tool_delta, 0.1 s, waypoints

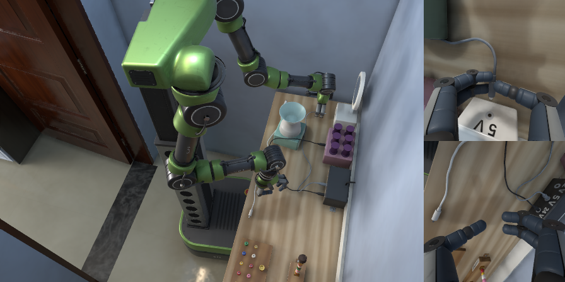R 132 1386 658, 35 94 3, 88 -34 34, 24, tips 0 -21 129, 12 20 130, -12 20 131. L 393 1471 1105, -8 97 -25, 27 26 93, 2, tips 0 7 123, 12 -10 130, -12 -14 130. Base. Camera 2318, -8 83 55, 100 10 0

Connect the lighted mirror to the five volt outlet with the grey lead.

R498387499508489564501t500500500i500500500m500501500 L500501500500500501498t500487491i500516490m500517489 B500500500
